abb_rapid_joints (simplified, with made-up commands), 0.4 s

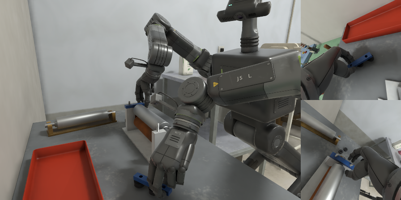R joints 136 13 -121 100 -69 102 -21, 457 -126 114, 0 -1 -100, 3 -100 1, 36, tips 15 22 124, 24 73 125, 6 73 125, -10 40 66, -21 39 59. L joints 125 45 -124 109 62 -71 103, 563 251 32, 4 -4 -100, -85 -53 -1, 11, tips 16 -34 124, 25 -60 125, 7 -60 125, -10 -42 56, -22 -41 51. Torso joints 181. Base. Camera 738 584 340, -39 -88 -27, -92 40 0
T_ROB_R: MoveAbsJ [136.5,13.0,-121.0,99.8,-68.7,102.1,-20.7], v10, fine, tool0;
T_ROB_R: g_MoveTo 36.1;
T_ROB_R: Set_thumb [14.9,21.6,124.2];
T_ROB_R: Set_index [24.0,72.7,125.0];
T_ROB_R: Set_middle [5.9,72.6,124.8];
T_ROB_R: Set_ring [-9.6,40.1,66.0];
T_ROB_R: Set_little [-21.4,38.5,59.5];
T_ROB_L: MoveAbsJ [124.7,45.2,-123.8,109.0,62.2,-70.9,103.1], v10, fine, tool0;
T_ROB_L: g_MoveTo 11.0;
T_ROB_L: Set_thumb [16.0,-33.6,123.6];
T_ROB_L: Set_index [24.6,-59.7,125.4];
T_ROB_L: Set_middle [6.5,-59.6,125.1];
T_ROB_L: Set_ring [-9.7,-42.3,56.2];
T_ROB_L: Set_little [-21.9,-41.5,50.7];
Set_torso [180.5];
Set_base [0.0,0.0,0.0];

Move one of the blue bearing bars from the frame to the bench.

T_ROB_R: MoveAbsJ [136.5,13.1,-121.1,99.8,-68.8,102.1,-20.8], v10, fine, tool0;
T_ROB_R: g_MoveTo 36.3;
T_ROB_R: Set_thumb [15.2,22.1,124.2];
T_ROB_R: Set_index [23.9,71.8,125.0];
T_ROB_R: Set_middle [5.9,72.6,124.7];
T_ROB_R: Set_ring [-9.7,40.0,66.1];
T_ROB_R: Set_little [-21.1,38.6,58.7];
T_ROB_L: MoveAbsJ [124.2,45.2,-123.9,109.1,61.6,-70.9,103.8], v10, fine, tool0;
T_ROB_L: g_MoveTo 0.0;
T_ROB_L: Set_thumb [19.2,-59.0,112.7];
T_ROB_L: Set_index [21.5,-44.9,119.5];
T_ROB_L: Set_middle [5.2,-47.1,118.5];
T_ROB_L: Set_ring [-9.9,-41.7,56.6];
T_ROB_L: Set_little [-21.3,-40.7,51.1];
